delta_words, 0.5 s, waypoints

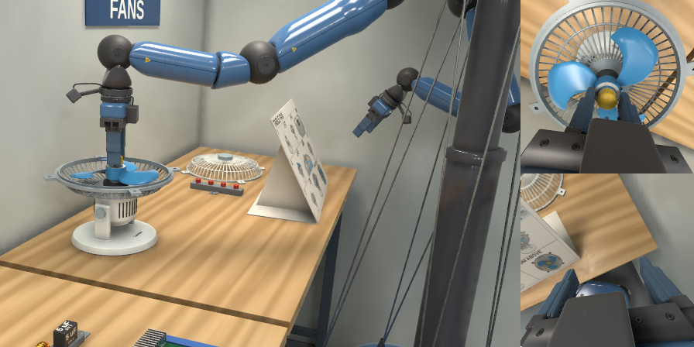R 374 350 1870, -48 83 29, 51 0 86, 94. L -291 329 1213, 1 100 0, 4 0 -100, 37. Base. Camera 1376, 2 27 96, 100 -8 0

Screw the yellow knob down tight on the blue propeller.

R right 0 L down 1 ccw 5 tipleft 1 close 22 B500500500
